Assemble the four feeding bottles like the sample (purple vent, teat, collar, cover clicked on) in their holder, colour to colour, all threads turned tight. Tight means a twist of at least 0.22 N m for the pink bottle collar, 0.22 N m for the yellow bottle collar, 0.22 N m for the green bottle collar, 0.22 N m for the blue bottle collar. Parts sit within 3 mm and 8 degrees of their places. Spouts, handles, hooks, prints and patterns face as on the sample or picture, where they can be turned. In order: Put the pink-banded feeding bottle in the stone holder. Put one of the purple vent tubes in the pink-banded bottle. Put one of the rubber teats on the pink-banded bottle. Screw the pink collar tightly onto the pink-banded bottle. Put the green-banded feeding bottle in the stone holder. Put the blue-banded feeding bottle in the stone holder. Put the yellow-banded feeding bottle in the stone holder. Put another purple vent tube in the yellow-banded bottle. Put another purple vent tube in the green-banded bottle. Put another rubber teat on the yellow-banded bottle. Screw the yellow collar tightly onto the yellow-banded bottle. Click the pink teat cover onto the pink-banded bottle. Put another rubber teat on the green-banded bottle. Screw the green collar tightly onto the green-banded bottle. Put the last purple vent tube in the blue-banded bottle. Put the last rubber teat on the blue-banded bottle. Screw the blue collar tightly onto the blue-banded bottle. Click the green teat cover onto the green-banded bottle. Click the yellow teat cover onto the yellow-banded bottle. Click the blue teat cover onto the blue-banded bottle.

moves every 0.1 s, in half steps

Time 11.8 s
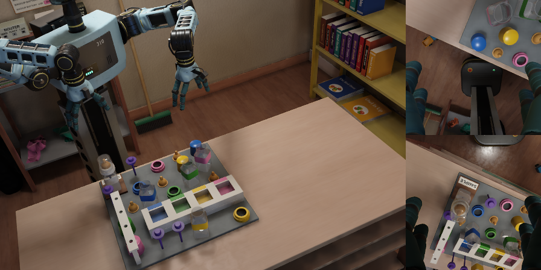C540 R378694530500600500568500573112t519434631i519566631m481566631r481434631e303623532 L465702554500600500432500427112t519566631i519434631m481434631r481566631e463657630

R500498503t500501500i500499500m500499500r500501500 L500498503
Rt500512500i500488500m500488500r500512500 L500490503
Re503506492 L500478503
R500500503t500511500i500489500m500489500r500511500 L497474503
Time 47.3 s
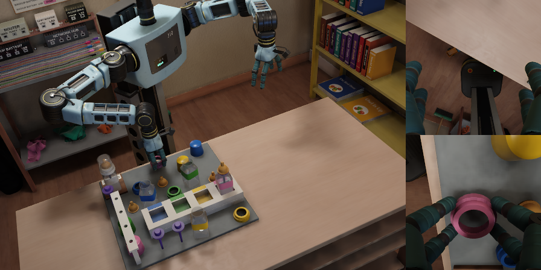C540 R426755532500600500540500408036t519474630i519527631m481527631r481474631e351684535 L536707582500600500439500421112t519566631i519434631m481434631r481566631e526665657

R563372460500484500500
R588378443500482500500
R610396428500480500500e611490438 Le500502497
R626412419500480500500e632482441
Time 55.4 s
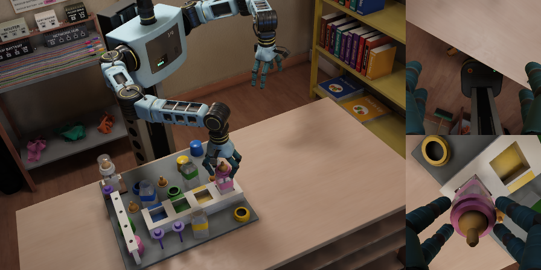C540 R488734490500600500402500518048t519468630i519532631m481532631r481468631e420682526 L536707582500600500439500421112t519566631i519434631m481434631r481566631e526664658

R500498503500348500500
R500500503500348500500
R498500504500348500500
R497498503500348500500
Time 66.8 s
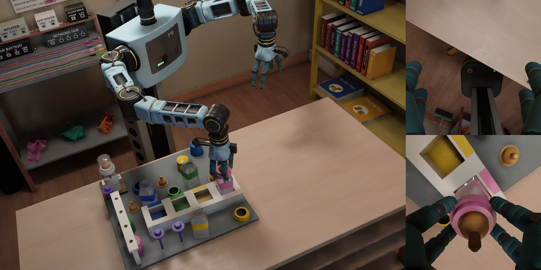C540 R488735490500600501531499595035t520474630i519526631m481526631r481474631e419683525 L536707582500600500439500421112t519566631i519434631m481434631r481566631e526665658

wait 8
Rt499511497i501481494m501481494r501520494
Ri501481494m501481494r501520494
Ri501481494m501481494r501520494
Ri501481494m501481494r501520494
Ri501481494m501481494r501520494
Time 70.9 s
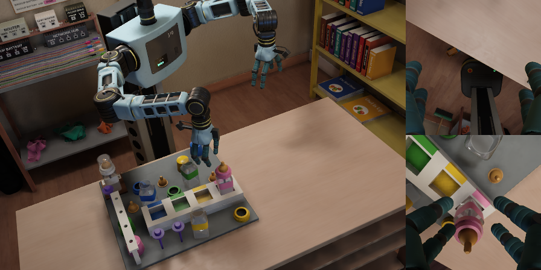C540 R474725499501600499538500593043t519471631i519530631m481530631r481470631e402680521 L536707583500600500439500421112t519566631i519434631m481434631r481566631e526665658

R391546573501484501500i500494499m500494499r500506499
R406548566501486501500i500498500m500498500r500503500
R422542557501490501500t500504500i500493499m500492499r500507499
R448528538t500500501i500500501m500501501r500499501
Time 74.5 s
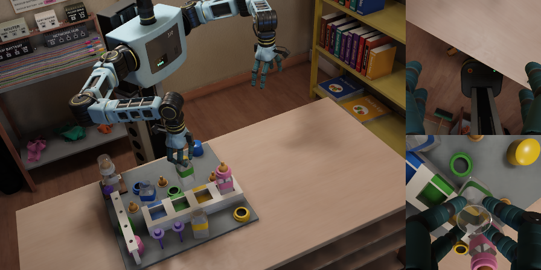C540 R455726497500600500543500590016t519485630i519518630m481518630r481484631e382681521 L536707583500600500439500421112t519566631i519434631m481434631r481566631e526665658

R470488374499530501500
R474500384499526501500
R477506405499522501500
R484506437
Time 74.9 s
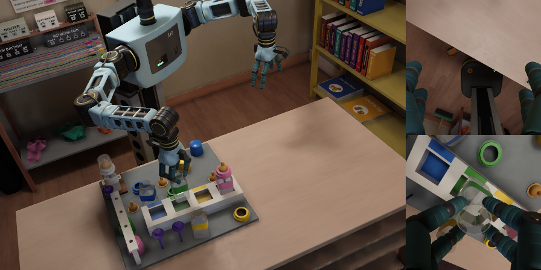C540 R451726479500600501555499583016t519485630i519518630m481518630r481484631e386681521 L536707582500600500439500421112t519566631i519434631m481434631r481566631e526665658

hold
R495500488
hold
hold
hold
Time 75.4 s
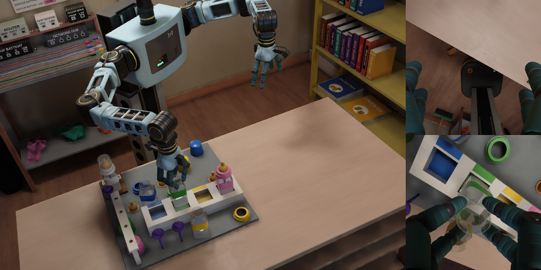C540 R450726476500600501557500582016t519485630i519518630m481518630r481484631e388681521 L536707582500600500439500421112t519566631i519434631m481434631r481566631e526665658

R500508503497500500500
R500516503
R500520503
R500522503
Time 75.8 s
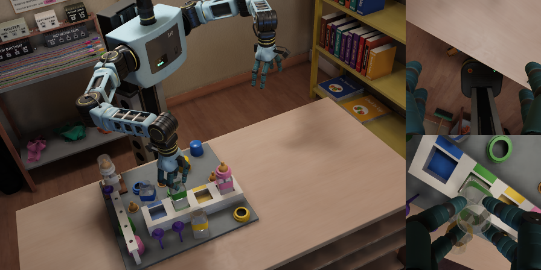C540 R450728476500600500557500582016t519485630i519518630m481518630r481484631e388681521 L536707582500600500439500421112t519566631i519434631m481434631r481566631e526665658

R500526503
R498532504
R498534504
R498530504t499508497i500486494m500486495r500514494
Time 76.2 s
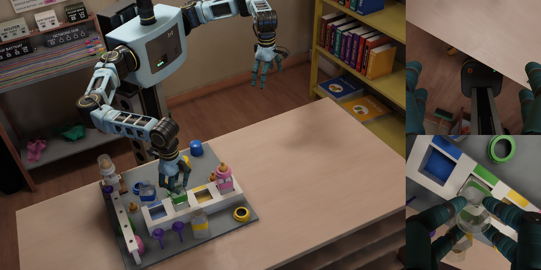C540 R450733476500600500557501582016t519485630i519518630m481518630r481484631e387683521 L536707582500600500439500421112t519566631i519434631m481434631r481566631e526665658

R500520503t500503499i500495498m500495498r500505498
Rt500499500i500501500m500501500r500499500
R500502503t500497500i500503500m500503500r500497500
Rt500495500i500505500m500505500r500495500
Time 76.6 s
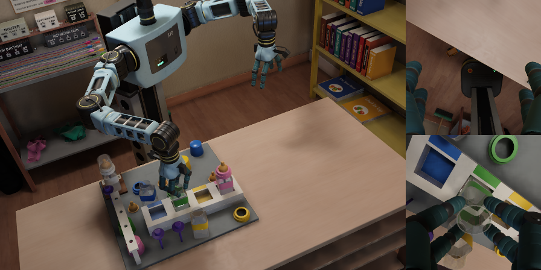C540 R450736476500600499557500582020t519483631i519520631m481520630r481482631e387684521 L536707583500600500439500421112t519566631i519434631m481434631r481566631e526665658

Rt500491500i500507500m500507500r500492500
Rt499491500i500507500m500508500
Rt499495500i500502500m500503500r500496500
Rm500500501
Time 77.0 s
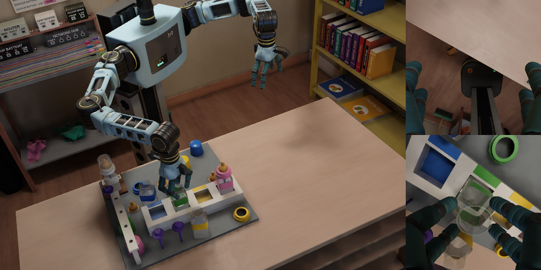C540 R450736476500600500557500582035t518474631i519526631m481526631r481475631e387684521 L536707582500600500439500421112t519566631i519434631m481434631r481566631e526665658

Rt500501500
hold
Rm500499500
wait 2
R497466505500492500500
R488438508500484500500t500498500i500502500m500502500r500498500
R455434522500470500500
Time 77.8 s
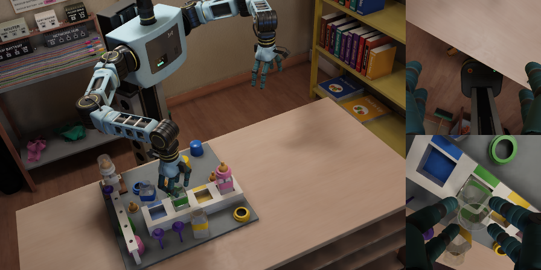C540 R450732476500600500554500584034t519475631i519525631m481525631r481475631e387683521 L536707582500600500439500421112t519566631i519434631m481434631r481566631e526665658

R419454538500458500500
R387488550500448500500
R371518557500446500500
R379534554501450501500
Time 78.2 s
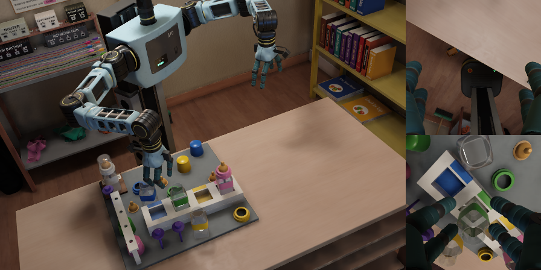C540 R435728482501600499532501595037t519473631i519527631m481527631r481473631e370682524 L536707582500600500439500421112t519566631i519434631m481434631r481566631e526665658

R398536548501458501500
R433526536503472500500
R463514522503484500500
hold
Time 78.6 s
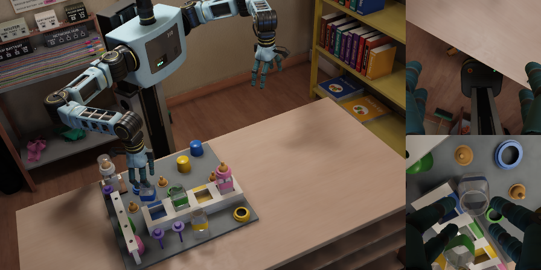C540 R422733488501600499514500599037t519473631i519527631m481527631r481473631e358683530 L536707583500600500439500421112t519566631i519434631m481434631r481566631e526665658

hold
hold
hold
R499516501
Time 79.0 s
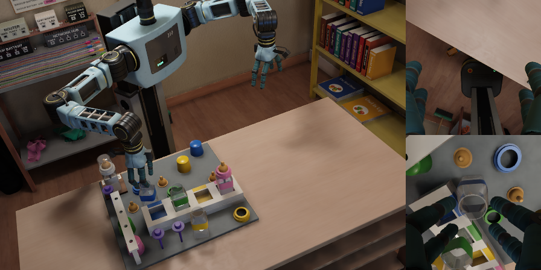C540 R422733488501600500513500599037t519473631i519527631m481527631r481473631e357683530 L536707582500600500439500421112t519566631i519434631m481434631r481566631e526665657

R499534501500500503500t500504500i500496500m500495500r500505500
R499544501
R499540501m500495500r500505500
R498526504t500504500i500496500m500495500r500505500
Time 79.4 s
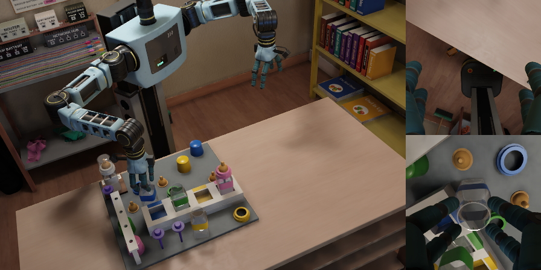C540 R422740488499600500513500599030t519477631i519523631m481522631r481478631e358684530 L536707582500600500439500421112t519566631i519434631m481434631r481566631e526665657

R498512504t500504500i500496500m500495500r500505500
Rm500495500r500505500
Rt500504501i500496501m500495500r500505500
Rt500504501i500496501m500499500r500501500
Rt500499500i500496500r500499500
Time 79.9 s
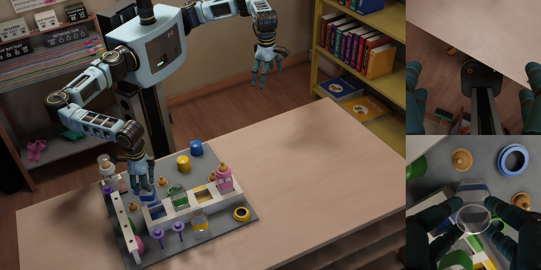C540 R421741488499600500513500599022t519481632i519519632m481519632r481481631e357684530 L536707582500600500439500421112t519566631i519434631m481434631r481566631e526665658

Rt500504498i500494497m500492497r500508497
Rt500508497i500489496m500485495r500514495
R500494503t500510496i500488495m500485494r500516494
R500472503500496500500t500508497m500486495
R501442501500490500500
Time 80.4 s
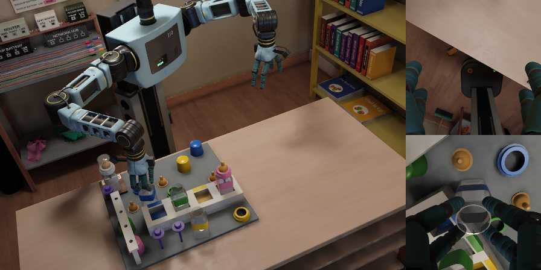C540 R421740488499600500513500599018t519483630i519518630m481517631r481483631e357684530 L536707582500600500439500421112t519566631i519434631m481434631r481566631e526665657

R503404495500476500500r500513495
R512382481500464500500
R528402448500454500500t500508497i500487495m500484494r500515494
R546442416500450500500t500510497i500485494m500483493r500517494e592486458 Le499502496
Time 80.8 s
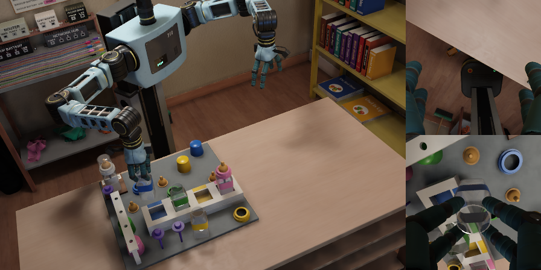C540 R423725485500600500497500600018t519483630i519517630m481517631r481483630e361682528 L536707583500600500439500421112t519566631i519434631m481434631r481566631e526665658

R552492405500452500500t499511496i500483493m500481492r500519492
R547522412499458501500
R532526442
R514518471496484501500
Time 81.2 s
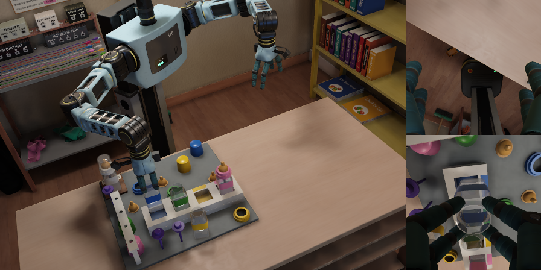C540 R431725471499600501474498597018t519483630i519517630m481516631r481484630e375681523 L536707582500600500439500421112t519566631i519434631m481434631r481566631e526666658

hold
Rt500508497i500486494m500484493r500515494
Rt500506498i500489496m500487495r500512496
hold
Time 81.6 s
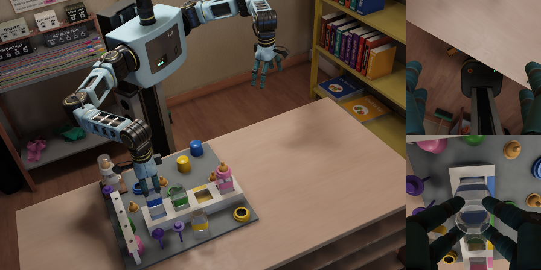C540 R431726470499600500471500596018t519483630i519517630m481516631r481484631e376681522 L536707583500600500439500421112t519566631i519434631m481434631r481566631e526666658

hold
Rr500513495
R500502503
R500512503500500497500
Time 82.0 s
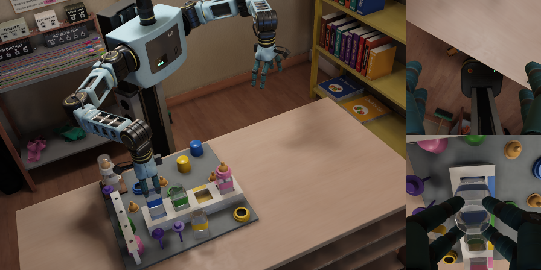C540 R431726469499600500471500596018t519483630i519517630m481516631r481483631e376682522 L536707582500600500439500421112t519566631i519434631m481434631r481566631e526666658

R500518503
R500520503500498497500
R500524503
R498530504
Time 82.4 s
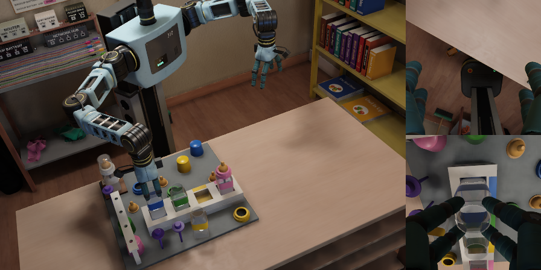C540 R431730469500600500470500596018t519483630i519517630m481516631r481483631e376682523 L536707582500600500439500421112t519566631i519434631m481434631r481566631e526666658

R498534504
R498532504
R500526503t500503499i500494498m500493498r500507498
R500514503t500499500i500499500m500499500r500499500
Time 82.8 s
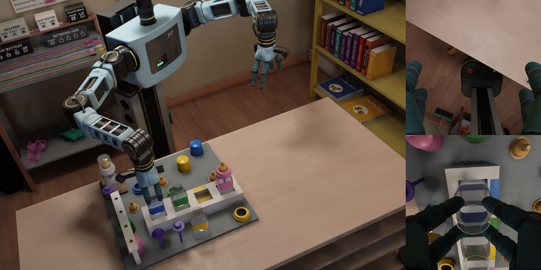C540 R431735469500600500470500595019t519482630i519518630m481517631r481483631e375684523 L536707582500600500439500421112t519566631i519434631m481434631r481566631e526666658

Rt500498500i500502500m500502500r500498500
Rt500496500i500504500m500504500r500496500
Rt500495500i500506500m500508500r500494500
Rt499494501i500507501m500508500r500493500
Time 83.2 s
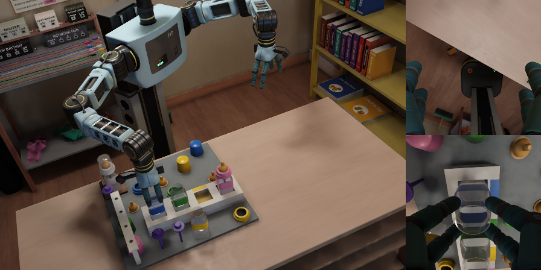C540 R431736469500600500470500595028t519478630i519522630m481522631r481478631e375684523 L536707582500600500439500421112t519566631i519434631m481434631r481566631e526666658

Rt499496501i500504501m500505500r500495500
Rr500498500
hold
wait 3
R500482503
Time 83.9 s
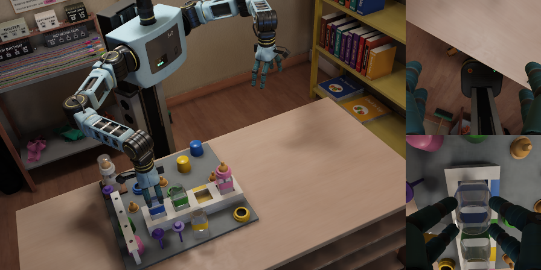C540 R431736469500600500470500595034t518475631i519525631m481525631r481475631e375684523 L536707582500600500439500421112t519566631i519434631m481434631r481566631e526666658

R500464503
R500450503
R498446504
R498458504
